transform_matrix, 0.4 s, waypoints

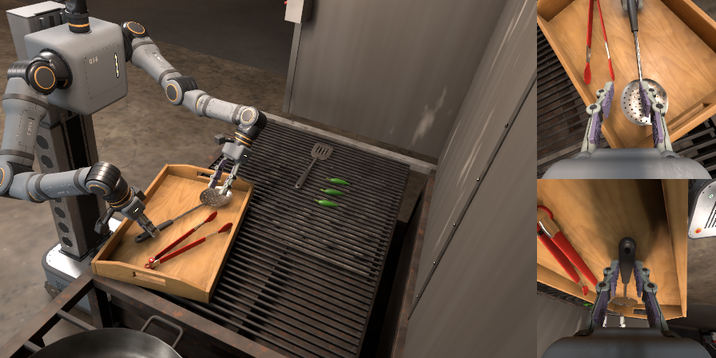R 521 -312 35, 25 36 -90, -94 30 -14, 24. L 622 -100 87, -15 -61 -78, -91 39 -13, 43. Camera 1083 -987 869, -26 76 -59, 91 40 11
right matrix: -0.217 -0.944 0.248 0.521 -0.883 0.298 0.363 -0.312 -0.417 -0.140 -0.898 0.035; gripper: 0.024
left matrix: -0.384 -0.912 -0.145 0.622 -0.691 0.388 -0.609 -0.100 0.612 -0.134 -0.780 0.087; gripper: 0.043

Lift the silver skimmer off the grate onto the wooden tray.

right matrix: 0.005 -0.989 0.147 0.518 -0.911 0.057 0.409 -0.336 -0.413 -0.136 -0.900 0.035; gripper: 0.022
left matrix: -0.505 -0.861 0.056 0.684 -0.807 0.448 -0.384 -0.024 0.306 -0.240 -0.921 0.090; gripper: 0.054
